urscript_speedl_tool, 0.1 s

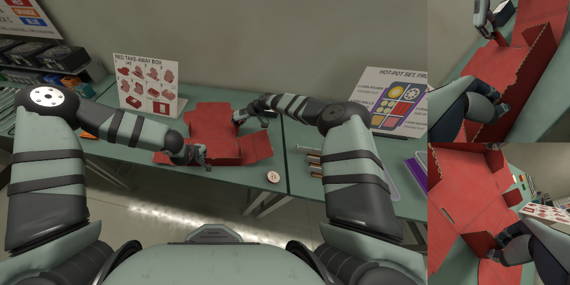R 124 547 511, 1 97 24, -100 1 4, 4, tips 12 30 105, 17 48 105, 3 45 106, -10 45 102. L -47 553 307, 8 100 -5, -28 -3 -96, 0, tips 15 -34 103, 18 -44 106, 3 -41 102, -10 -37 101. Base. Head 0 54. Camera 1431, 0 81 59, 100 0 0

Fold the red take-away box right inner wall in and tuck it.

speedl(in_tool([0.000, 0.000, 0.000, 0.00, 0.00, 0.00]), a=5) # right
rq_move(254) # right
set_thumb([-0.003, -0.010, -0.004]) # right
set_index([0.000, -0.015, 0.001]) # right
set_middle([0.000, 0.000, 0.000]) # right
set_ring([0.000, 0.000, 0.000]) # right
speedl(in_tool([0.002, 0.002, -0.027, 0.00, 0.00, 0.00]), a=5) # left
rq_move(255) # left
set_thumb([-0.013, 0.136, 0.095]) # left
set_index([0.013, -0.099, 0.064]) # left
set_middle([-0.007, -0.032, 0.022]) # left
set_ring([-0.007, -0.018, 0.011]) # left
set_base([0.000, 0.000, 0.00])
set_head([0.00, 0.00])
